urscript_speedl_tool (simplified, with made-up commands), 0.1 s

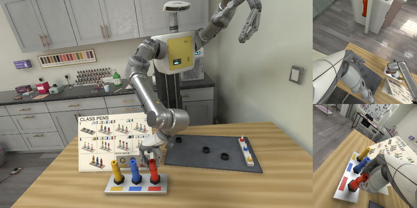R -75 480 490, 0 100 0, -95 0 30, 19, tips 15 32 135, 27 67 136, 7 68 135, -11 47 60. L 252 7 602, -67 73 13, -52 -59 62, 104, tips 9 10 133, 25 -112 135, 6 -113 135, -11 -113 131. Base. Camera 593, -5 40 91, 99 12 0

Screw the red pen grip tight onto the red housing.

right: speedl(in_tool([0.003, 0.004, 0.005, 0.01, -0.02, 0.07]), a=5)
right: rq_move(238)
right: set_thumb([-0.005, -0.066, 0.015])
right: set_index([0.009, 0.040, 0.010])
right: set_middle([0.004, 0.030, 0.010])
right: set_ring([0.000, 0.000, 0.000])
left: speedl(in_tool([0.000, 0.000, 0.000, 0.00, 0.00, 0.00]), a=5)
left: rq_move(0)
left: set_thumb([0.000, 0.000, 0.000])
left: set_index([0.000, 0.000, 0.000])
left: set_middle([0.000, 0.000, 0.000])
left: set_ring([0.000, 0.000, 0.000])
set_base([0.000, 0.000, 0.00])
